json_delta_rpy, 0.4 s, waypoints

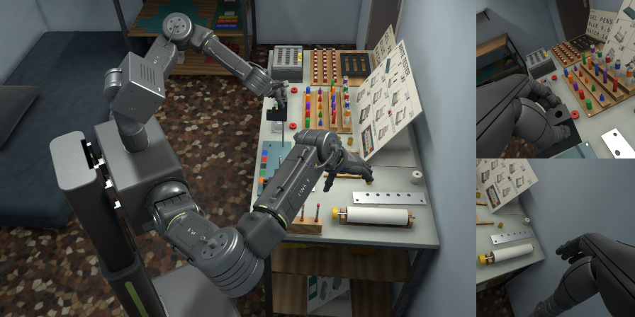R 466 -326 390, 0 0 -100, 100 0 0, 81, tips 13 -10 103, 18 89 104, 3 90 105, -11 90 102, -24 88 86. L 579 175 231, 31 -18 -93, -52 -85 0, 16, tips 12 -24 104, 21 -52 106, 6 -53 106, -8 -36 47, -18 -35 43. Base. Camera 3 -847 1190, 25 64 -72, 90 -43 -7

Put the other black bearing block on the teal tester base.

{"right": {"position": {"x": 0.0, "y": -0.4, "z": -0.1}, "rotation": {"roll": 0.0, "pitch": -0.1, "yaw": 0.0}}, "left": {"position": {"x": 0.0, "y": 0.0, "z": -60.0}, "grip": 0.03, "thumb": {"thumb_x": 2.7, "thumb_y": -23.9, "thumb_z": -8.9}, "index": {"index_x": -2.6, "index_y": 10.8, "index_z": -4.6}, "middle": {"middle_x": -1.3, "middle_y": 12.7, "middle_z": -5.6}, "ring": {"ring_x": 0.7, "ring_y": 1.4, "ring_z": 1.3}, "little": {"little_x": 0.3, "little_y": 0.0, "little_z": 0.0}}}
